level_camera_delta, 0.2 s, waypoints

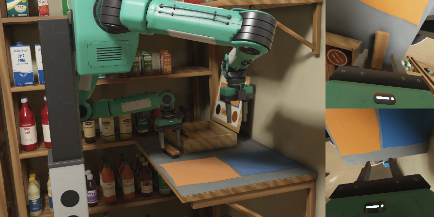R 256 342 1395, 1 100 1, 96 -1 28, 50. L 8 507 1663, 2 100 0, -92 2 -38, 63. Base. Camera 560, -1 20 98, 100 5 0

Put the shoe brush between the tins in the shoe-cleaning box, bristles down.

R500500500 L502518500500500500500 B500500500
